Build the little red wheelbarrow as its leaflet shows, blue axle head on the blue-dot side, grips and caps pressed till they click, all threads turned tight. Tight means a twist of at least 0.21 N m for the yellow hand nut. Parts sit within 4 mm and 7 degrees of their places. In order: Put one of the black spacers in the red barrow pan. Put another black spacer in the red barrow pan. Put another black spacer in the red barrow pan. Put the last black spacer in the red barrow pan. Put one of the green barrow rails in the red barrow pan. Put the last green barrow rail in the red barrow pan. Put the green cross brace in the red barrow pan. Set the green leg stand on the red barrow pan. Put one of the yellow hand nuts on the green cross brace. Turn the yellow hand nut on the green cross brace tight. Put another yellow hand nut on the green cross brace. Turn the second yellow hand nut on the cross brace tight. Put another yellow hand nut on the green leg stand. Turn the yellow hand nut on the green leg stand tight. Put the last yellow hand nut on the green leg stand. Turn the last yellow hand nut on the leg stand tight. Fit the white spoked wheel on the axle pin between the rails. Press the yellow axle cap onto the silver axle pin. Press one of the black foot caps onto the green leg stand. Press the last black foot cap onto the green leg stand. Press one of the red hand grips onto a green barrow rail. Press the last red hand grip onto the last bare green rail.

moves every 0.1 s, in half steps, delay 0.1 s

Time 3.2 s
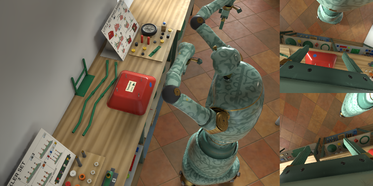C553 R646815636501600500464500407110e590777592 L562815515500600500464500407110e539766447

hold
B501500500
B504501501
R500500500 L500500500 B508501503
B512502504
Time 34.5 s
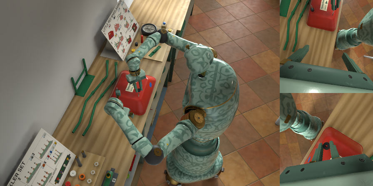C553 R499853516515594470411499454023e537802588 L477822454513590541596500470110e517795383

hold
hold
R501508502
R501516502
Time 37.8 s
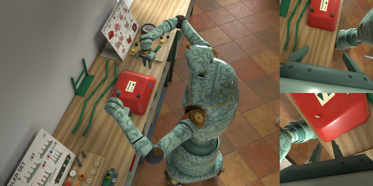C553 R516855577506599490431512572035e575799623 L477822454513590541596500470110e517795383

R537518631522580498500
R538516629521578502500
R538516629521578502500
R537516631522578504500
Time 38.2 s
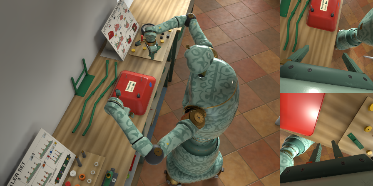C553 R524858604504600501483500598035e591802629 L477822454513590541596500470110e517795383

R537518631520578504500
R539518630519578507500
R538518629519578509500
R537516631520578511500
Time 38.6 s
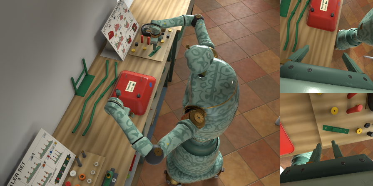C553 R532862632503599511539489591035e603807631 L477822454513590541596500470110e517795383

R537516631520578511500
R539516630519578513500
R539516630520576517500
R539518630520576519500
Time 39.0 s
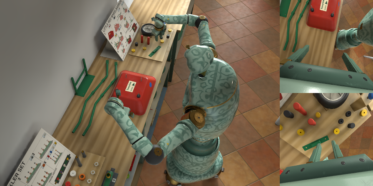C553 R540865659503598521584486553035e609810631 L477822454513590541596500470110e517795383

R536520629519576522500e504506499
R537532625519572522500e490504501
R535544611518564518500
R523554570512540511500
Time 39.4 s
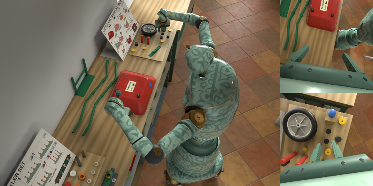C553 R548871686503595531600497501035e606811631 L477822454512590541596500470110e517795383

R509556529507516504500
R502538508504504501500
hold
R502502499501500502500
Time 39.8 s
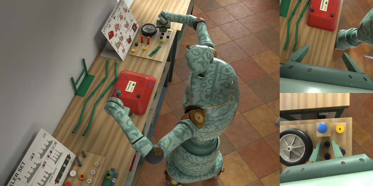C553 R549880692504594535599500488035e604814631 L477822454513590541596500470110e517795383

R502500499
hold
R500502500
R500520500
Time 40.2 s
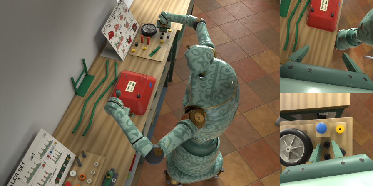C553 R549880692504594535599501488035e604814631 L477822454513590541596500470110e517795383

R500538500
R500530500
R500510500502500499466
hold
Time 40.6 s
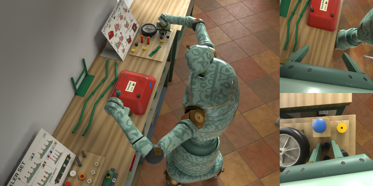C553 R549886692504594535599501488032e603815631 L477822455513590541596500470110e517795383

R500498500500500500500
hold
R499492498
R501456498
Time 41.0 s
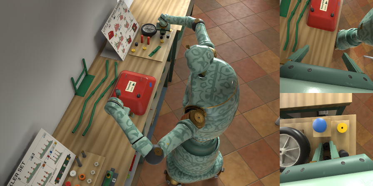C553 R549886692504594535599500488022e603815631 L477822454513590541596500470110e517795383

R497420490500498500500
R480410460498488499500
R461424424496478499500
R445444399496470499500
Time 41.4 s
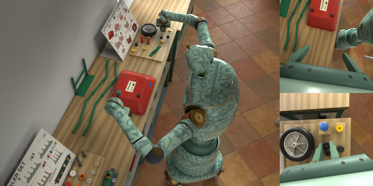C553 R546871686502594535600501494022e608811631 L477822454513590541596500470110e517795383

R440462388495468497500
R439472385493466498500
R438476383493464498500e477486500
R439478385496466499500e468480499
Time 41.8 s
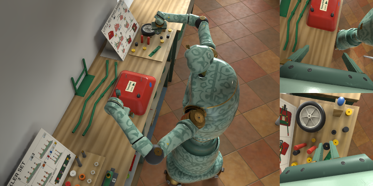C553 R533863663495595531598500518022e606809631 L477822454513590541596500470110e517795383

R438478383496466499500
R438478381496466499500
R438478383496466501500
R438478383496464501500
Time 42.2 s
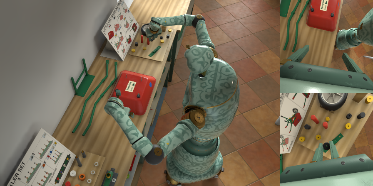C553 R519858638488595527591500542022e597805630 L477822454513590541596500470110e517795383

R441478384498464501500
R438478383498464501500e430476481
R439478385499466502500
R439476387499466502500
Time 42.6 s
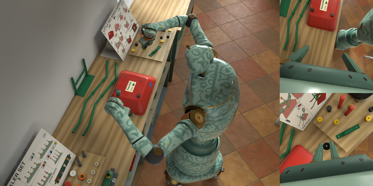C553 R506853614481596523577500564022e582801626 L477822454513590541596500470110e517795383

R439476385499466502500
R441478384501466504500
R441478384501466504500
R439476385501466504500
